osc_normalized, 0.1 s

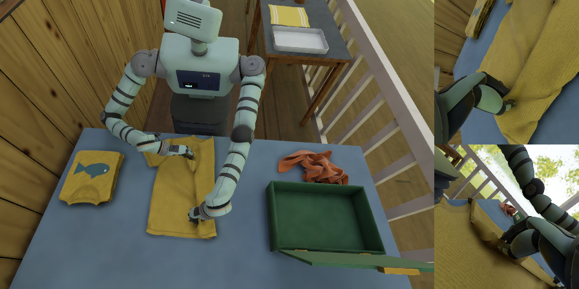R 411 -22 836, 0 43 -90, -1 90 43, 0, tips 14 37 103, 19 48 105, 4 45 104. L 680 57 826, 18 21 -96, 6 97 22, 0, tips 14 -35 103, 18 -48 105, 3 -48 104. Base. Camera 875 85 1697, -53 2 -85, -5 100 5

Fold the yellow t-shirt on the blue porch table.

[0.000, 0.000, 0.000, 0.000, 0.000, 0.000, 1.00, 0.000, 0.000, 0.000, 0.000, 0.000, 0.000, 0.000, 0.000, 0.000, 0.000, 0.000, 0.000, 0.000, 0.000, 0.000, 0.99, 0.000, 0.000, 0.000, 0.000, 0.000, 0.000, 0.000, 0.000, 0.000, 0.000, 0.000, 0.000]
